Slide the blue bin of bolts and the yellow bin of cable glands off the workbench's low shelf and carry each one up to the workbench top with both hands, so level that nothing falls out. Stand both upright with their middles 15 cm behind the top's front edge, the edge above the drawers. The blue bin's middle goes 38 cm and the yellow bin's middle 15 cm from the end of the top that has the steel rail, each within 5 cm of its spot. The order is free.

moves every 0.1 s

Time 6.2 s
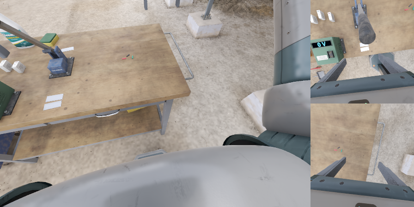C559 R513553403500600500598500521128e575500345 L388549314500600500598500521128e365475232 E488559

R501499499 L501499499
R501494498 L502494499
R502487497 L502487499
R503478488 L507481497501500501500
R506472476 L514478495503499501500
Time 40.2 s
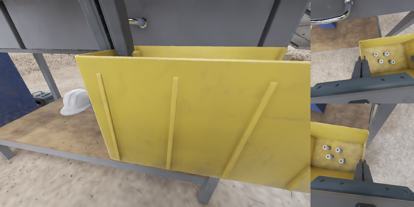C529 R549522276503596527598502481002e628474240 L494513294508594533598498481003e413474300 E511529

R500486500e497484503 L498486501e503485501
R500481500e497479503 L498481501e502480501
R500476500e496475502 L498477501e502476500
R501472499e496473502 L499472500e503473499
R501469499e496472502 L499469500e504472499
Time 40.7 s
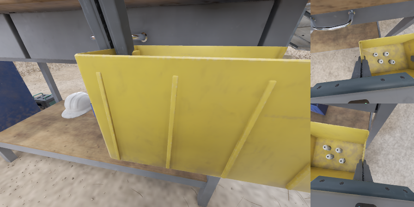C529 R549522276503596527598502481002e628474241 L494513294508594533598498481003e412474300 E511529

R501469499e496472502 L499469500e504472499
R500472499e496472502 L498472500e503473500
R500474499e497472502 L498474500e503473500
R501473499e497472502 L498473500e503473500
R501473499e497472502 L499474500e503473500
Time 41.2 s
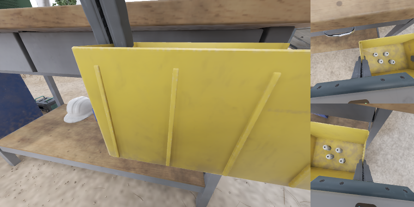C529 R549521276503596527598502481002e627474241 L494512294508594533598498481003e413473299 E511529

R501473499e497472502 L499473500e503473500
R501475499e497472501 L498475500e503473500
R501474500e497472501 L498473500e503473500
R501474499e497473502 L498474500e503473500
R501473499e497473502 L499473500e503473500
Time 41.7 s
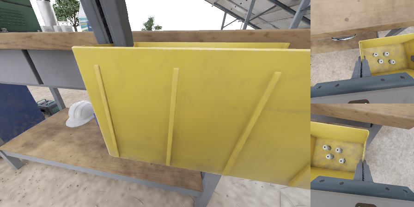C529 R549520276503596527598502481002e627474241 L494512294508594533598498481003e413473299 E511529

R501474499e497473502 L499474500e503473500
R501475499e497473502 L498475500e503473500
R500474499e497472502 L498474500e503473500
R500474499e497472502 L498474500e503473500
R501473499e497472502 L498473500e503473500
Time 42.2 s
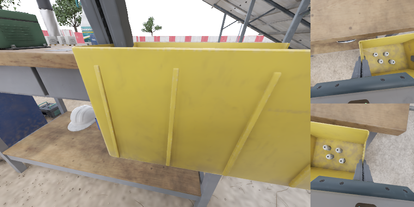C529 R549521276503596527598502481002e627474241 L494512294508594533598498481003e413473299 E511529

R501473499e497472502 L499473500e503473500
R501473499e497472502 L499473500e503473500
R501474499e497472502 L498474500e503473500
R501473499e497472502 L498474500e503473500
R501473499e497472502 L498473500e503473500
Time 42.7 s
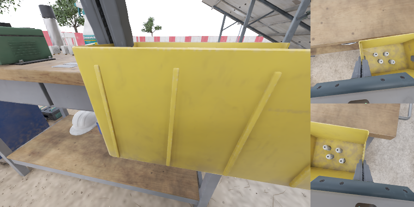C529 R549521276503596527598502481002e627474241 L494512294508594533598498481003e413473299 E511529

R501474499e497472502 L498474500e503473500
R501474499e497472501 L498474500e503473500
R501474499e497472501 L499474500e503473500
R501474499e497473502 L498474500e503473500
R500477499e498473502 L498476500e503474500
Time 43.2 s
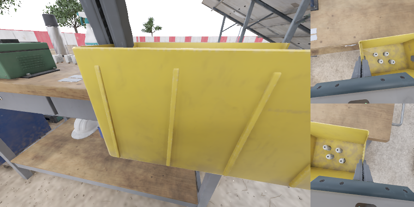C529 R549521276503596527598502481002e627474241 L494512294508594533598498481003e413473299 E511529

R500481499e498474502 L498481499e502475501
R501486499e498480502 L499486500e502481501
R501491499e498487502 L499491500e503488501
R501495499
hold
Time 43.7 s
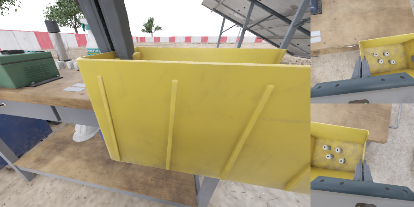C529 R549523276503596527598502481002e628474241 L494514294508594533598498481003e412474300 E511529

L498498499
hold
hold
R504497504 L502497505
R509495510 L506495511
R515493519 L513493521
